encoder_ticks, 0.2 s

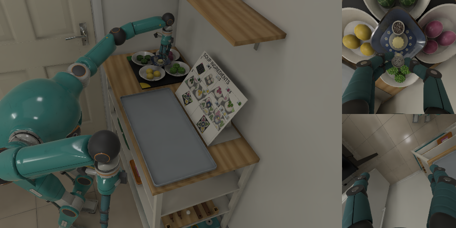R joints 6 141 36 64 -49 110 100, 469 -407 312, 0 0 -100, 0 100 0, 126, tips 0 -75 146, 12 74 147, -12 74 147. L joints 100 101 -65 48 -83 101 44, 449 689 107, -1 1 -100, 34 94 0, 21, tips 0 19 145, 12 -18 146, -12 -19 146. Torso joints 355. Base. Camera 642 -784 1039, -6 72 -69, 99 15 7
2121,3650,2462,2778,1494,3296,3186,126,0,-75,146,12,74,147,-12,74,147,3185,3192,1310,2591,1099,3198,2547,21,0,19,145,12,-18,146,-12,-19,146,355,0,0,2048

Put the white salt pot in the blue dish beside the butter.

2121,3650,2462,2778,1494,3296,3186,126,0,-75,146,12,74,147,-12,74,147,3147,3197,1303,2608,1129,3161,2553,5,0,15,144,12,-17,146,-12,-15,145,355,0,0,2048
